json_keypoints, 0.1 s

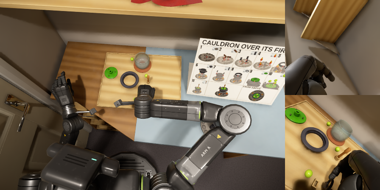R 447 -143 67, 1 0 -100, 100 -5 1, 13, tips 15 26 125, 15 63 126, 7 44 64, -9 41 58, -21 40 53. L 522 214 153, 94 26 -24, -23 -9 -97, 22, tips 15 -21 124, 15 -72 125, 7 -43 74, -10 -40 66, -22 -39 60. Base. Camera 120 -179 927, 37 4 -93, 1 -100 -4
{"right": {"points": [445.7, -143.2, 187.3, 430.2, -142.4, 67.1, 462.8, -144.0, 67.4], "thumb": [15.4, 26.0, 124.6], "index": [15.4, 63.1, 125.7], "middle": [6.8, 44.2, 64.4], "ring": [-9.5, 41.0, 58.0], "little": [-21.3, 40.2, 52.9]}, "left": {"points": [410.1, 183.6, 182.5, 517.6, 212.3, 132.9, 527.1, 216.2, 173.5], "thumb": [14.6, -20.8, 124.0], "index": [15.1, -72.3, 125.3], "middle": [6.6, -43.2, 74.0], "ring": [-10.1, -40.0, 66.1], "little": [-21.5, -39.3, 59.5]}, "base": [0.0, 0.0, 0.000]}

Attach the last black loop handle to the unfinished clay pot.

{"right": {"points": [433.1, -186.3, 209.3, 423.8, -185.8, 89.2, 443.8, -186.8, 89.3], "thumb": [15.8, 34.4, 122.9], "index": [16.5, 55.0, 123.6], "middle": [6.7, 44.2, 65.0], "ring": [-10.0, 41.5, 57.3], "little": [-21.3, 41.2, 52.0]}, "left": {"points": [409.4, 183.0, 182.9, 516.8, 211.8, 133.0, 526.5, 215.7, 174.1], "thumb": [14.8, -21.7, 123.8], "index": [14.9, -72.3, 125.3], "middle": [6.6, -43.3, 74.2], "ring": [-10.2, -40.0, 65.4], "little": [-20.9, -39.3, 59.0]}}
